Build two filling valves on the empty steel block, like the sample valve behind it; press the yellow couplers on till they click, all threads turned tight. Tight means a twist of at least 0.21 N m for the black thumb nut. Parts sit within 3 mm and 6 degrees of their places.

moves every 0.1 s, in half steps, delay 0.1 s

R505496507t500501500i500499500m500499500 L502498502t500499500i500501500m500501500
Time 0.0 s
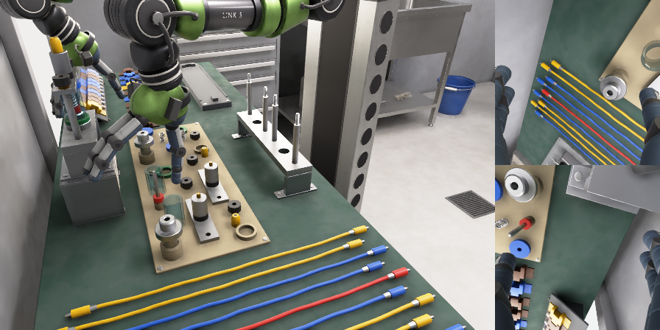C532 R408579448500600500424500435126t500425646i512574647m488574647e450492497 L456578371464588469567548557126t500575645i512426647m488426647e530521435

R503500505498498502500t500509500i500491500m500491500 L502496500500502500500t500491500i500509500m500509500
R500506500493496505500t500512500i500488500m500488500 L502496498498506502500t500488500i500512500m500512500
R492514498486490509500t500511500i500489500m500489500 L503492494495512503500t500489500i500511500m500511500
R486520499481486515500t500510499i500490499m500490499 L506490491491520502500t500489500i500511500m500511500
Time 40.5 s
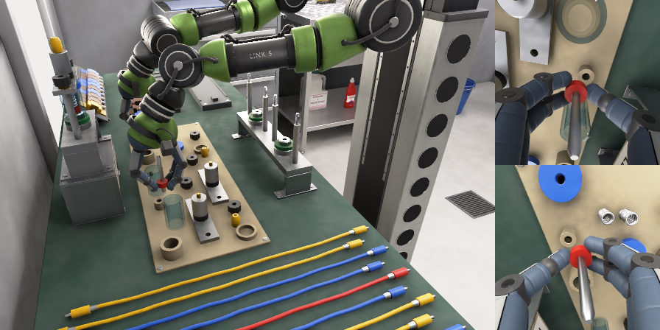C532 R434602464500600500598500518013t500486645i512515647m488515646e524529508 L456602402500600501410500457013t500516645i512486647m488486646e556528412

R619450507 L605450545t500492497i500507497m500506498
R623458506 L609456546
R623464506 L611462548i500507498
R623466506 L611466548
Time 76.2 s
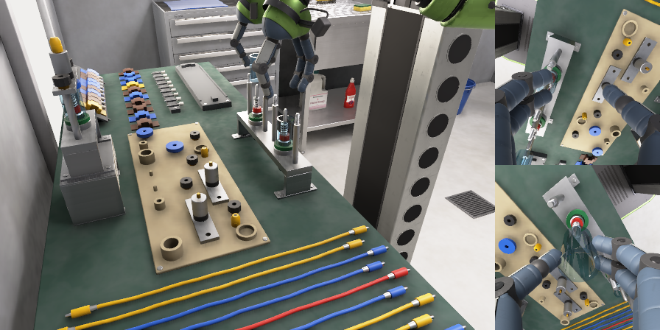C532 R505563468501600500599499483031t500476645i512523646m488523647e548525545 L516558410500600500418500442052t500535646i512466647m488466647e612524406

R500528502m500493498
R502538500
R502550500
R500564500
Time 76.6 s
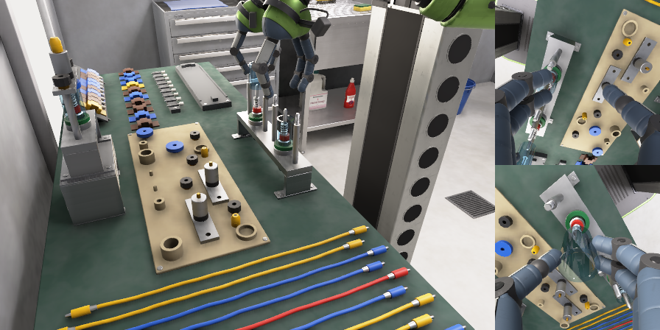C532 R504569468501600498599498483030t500476645i512523646m488523646e549525546 L516558410499600500418500442052t500535646i512466647m488466647e612524406

R500572500
R500568500
R502556500
R502542500500500500500
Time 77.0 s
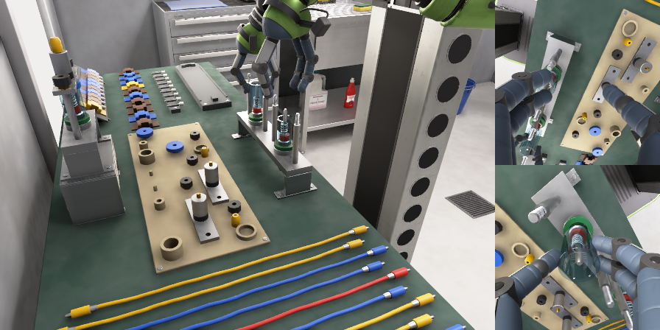C532 R504581468501600498599498483030t500476645i512523646m488523646e549525547 L516558410499600500418500442052t500535646i512466647m488466647e612524406

R502530500
R500518500
hold
hold
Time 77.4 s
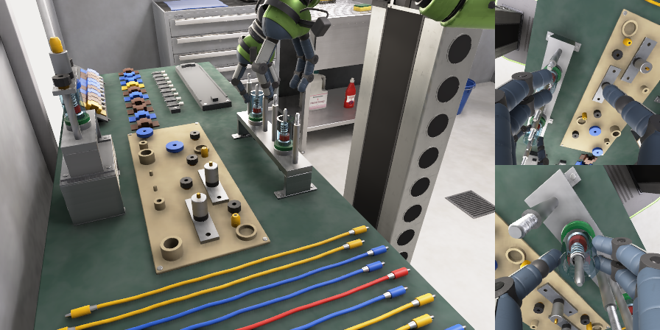C532 R504586468501600499599498483030t500476645i512523646m488523646e549525547 L516558410499600500418500442052t500535646i512466647m488466647e612524406

hold
Rt500505499i500495499m500495498
R502498502t500502500i500498500m500498500
R502496502t500499500i500501500m500501500
R500494500t500498500i500502500m500502500
R500490500t500497500i500503500m500503500
R500484500t500496500i500504500m500504500 L498500502
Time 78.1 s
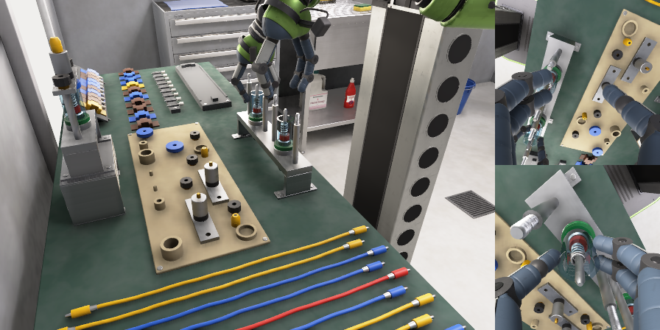C532 R504586468501600499599498483034t500474645i512524647m488525647e549525547 L516558410500600500418500442052t500535646i512466647m488466647e612524406

R502468500t500496500i500505500m500505500 L486498511
R500452502 L469500524
R488434508t500494500i500507500m500506500 L447512543
R472424519500502500500i500505500m500505500 L428528557500500498500
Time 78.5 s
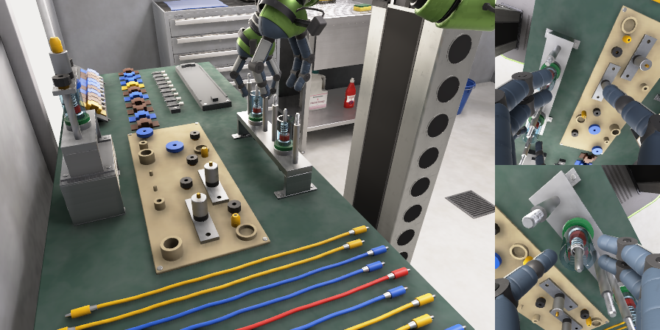C532 R504581468501600498599498483042t500470645i512529647m488529647e549525547 L513558412499600500418499442052t500535646i512466647m488466647e609525406

R448424537502506500500 L416540567
R427432551502508500500 L408548572
R413442560502508500500 L408554574
R408452563502508502500 L408556574
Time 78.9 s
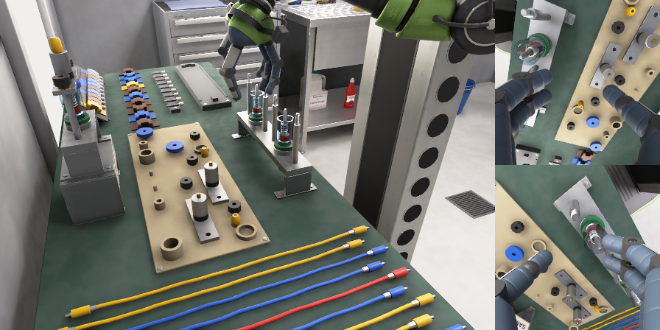C532 R494566475502600499598498480052t500465645i512534647m488534646e557525543 L497565424501600500418500442052t500535646i512466647m488466647e588530409

R406460565502510502500 L410558572
R403466567502510502500 L411560570
R401470568502510502500 L411562568
R399474570502510502500 L413564569
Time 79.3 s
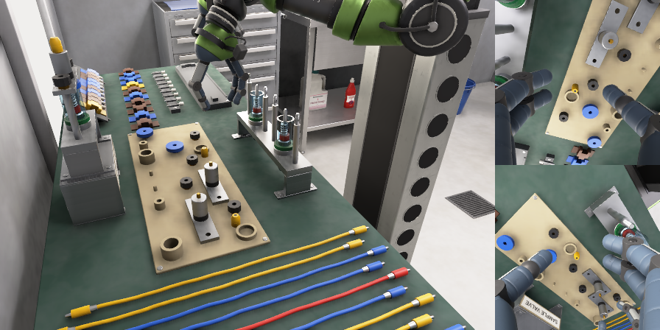C532 R477559486501600499597498474052t500465645i512534647m488534646e559527530 L480576437501600500418500442052t500535646i512466647m488466647e571530415

R401480568502510502500 L415568569
R403486567502508502500 L417572567
R415492561502506502500 L420576564
R426498553502506502500 L425580561
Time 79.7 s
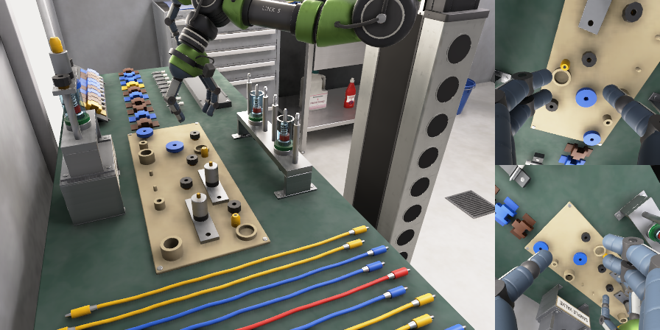C532 R461556497501600499595499469052t500465645i512534647m488534646e553529521 L466587448501600500418501442052t500535646i512466647m488466647e558528422

R448506539 L434582554
R464510526 L447580543
R483508513502502500500 L466568528
L483552515
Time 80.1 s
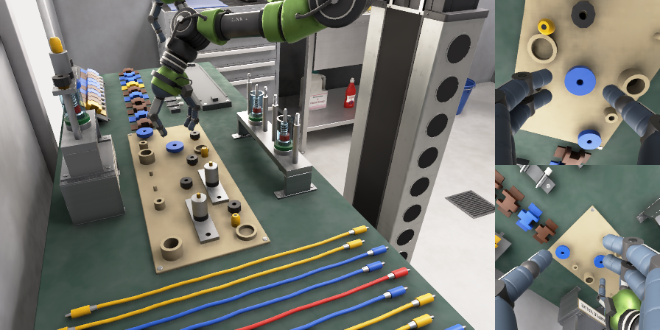C532 R449557505500600500594499467052t500465645i512534647m488534646e545530517 L453602458501600500418501442052t500535646i512466647m488466647e541521431

L497530506
L502512500
hold
hold
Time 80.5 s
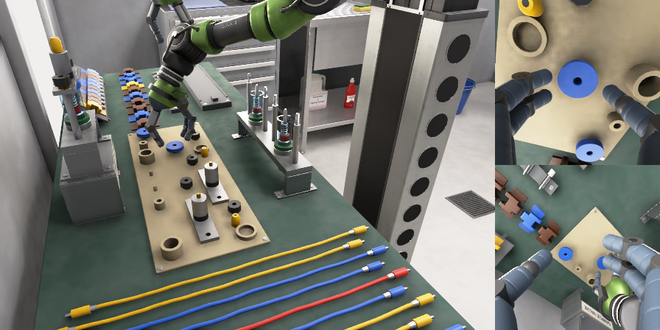C532 R448558505500600500594500466052t500465645i512534647m488534646e544531517 L450609460501600500418500442052t500535646i512466647m488466647e535518434

hold
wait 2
L503498496
R505496497 L503498494
hold
